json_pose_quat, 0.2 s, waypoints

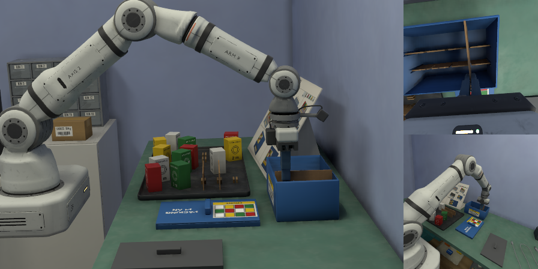R 704 -77 98, 0 0 -100, 2 -100 0, 2. Base. Camera 572 -1500 520, -4 98 -22, 100 4 -4
{"arm": {"position": [0.704, -0.077, 0.098], "rotation": [0.002, -1.000, -0.008, 0.002], "gripper": 0.002}, "base": [0.000, 0.000, 0.000]}

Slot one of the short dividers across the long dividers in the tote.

{"arm": {"position": [0.705, -0.078, 0.087], "rotation": [0.002, -1.000, -0.014, 0.002], "gripper": 0.000}}
